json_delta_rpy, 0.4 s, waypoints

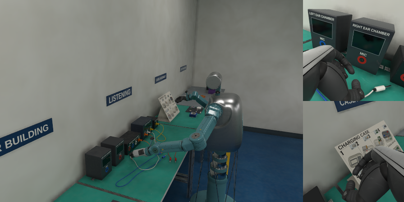R 521 -383 1086, 72 42 -55, 50 -87 0, 7, tips 18 31 106, 18 63 108, 6 44 74. L 560 497 899, 52 -56 -64, -72 -69 1, 7, tips 17 -31 106, 18 -63 108, 6 -43 74. Base. Camera -94 1819 1710, 36 -90 -26, -93 -38 1

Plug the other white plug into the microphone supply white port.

{"right": {"position": {"x": -0.1, "y": 0.2, "z": -0.1}, "thumb": {"thumb_x": 0.3, "thumb_y": -0.4, "thumb_z": 0.6}, "index": {"index_x": -0.1, "index_y": 0.1, "index_z": 0.1}, "middle": {"middle_x": -0.8, "middle_y": 0.3, "middle_z": -0.2}}, "left": {"position": {"x": 58.9, "y": -59.8, "z": -70.2}, "rotation": {"roll": 12.7, "pitch": 11.2, "yaw": -0.3}, "thumb": {"thumb_x": -0.1, "thumb_y": -0.1, "thumb_z": -0.1}, "index": {"index_x": -0.6, "index_y": 0.1, "index_z": 0.2}, "middle": {"middle_x": 0.0, "middle_y": -0.1, "middle_z": 0.2}}, "base": {"forward": 0.0, "left": 0.3, "turn_left": 0.0}}
